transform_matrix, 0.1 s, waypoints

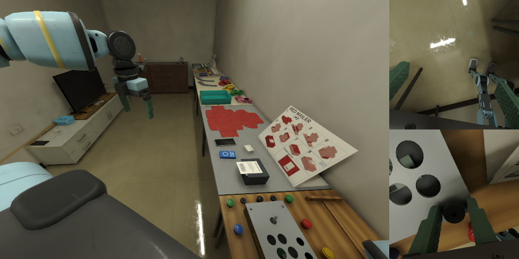R 254 -183 71, 0 0 -100, -95 -32 0, 33. L 419 425 413, 0 0 -100, 0 -100 0, 110. Base. Camera 129 40 647, 72 37 -59, 45 -89 0
right matrix: 0.322 -0.947 -0.002 0.254 -0.947 -0.322 -0.005 -0.183 0.004 0.003 -1.000 0.071; gripper: 0.033
left matrix: 1.000 0.001 0.004 0.419 0.001 -1.000 0.002 0.425 0.004 -0.002 -1.000 0.413; gripper: 0.110
base: 0.000 0.000 0.000

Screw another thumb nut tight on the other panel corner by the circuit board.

right matrix: 0.234 -0.972 -0.002 0.254 -0.972 -0.234 -0.005 -0.182 0.004 0.003 -1.000 0.071
left matrix: 1.000 0.001 0.000 0.419 0.001 -1.000 0.000 0.425 0.000 0.000 -1.000 0.413
